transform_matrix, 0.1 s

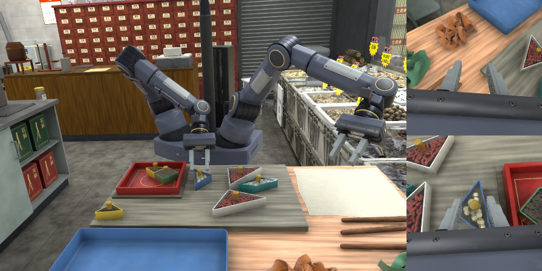R 422 153 76, 68 28 -68, 37 -93 0, 40. L 485 590 199, 73 -35 -59, -44 -90 0, 40. Camera 1281 583 538, -85 -40 -34, -41 91 -5
right matrix: 0.630 0.371 0.682 0.422 0.249 -0.929 0.275 0.153 0.736 -0.004 -0.677 0.076; gripper: 0.040
left matrix: 0.530 -0.439 0.725 0.485 -0.260 -0.898 -0.354 0.590 0.807 -0.001 -0.591 0.199; gripper: 0.040

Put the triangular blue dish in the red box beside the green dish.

right matrix: 0.629 0.372 0.683 0.424 0.249 -0.928 0.276 0.155 0.737 -0.004 -0.676 0.071; gripper: 0.000
left matrix: 0.530 -0.440 0.725 0.485 -0.261 -0.898 -0.354 0.590 0.807 -0.001 -0.591 0.199
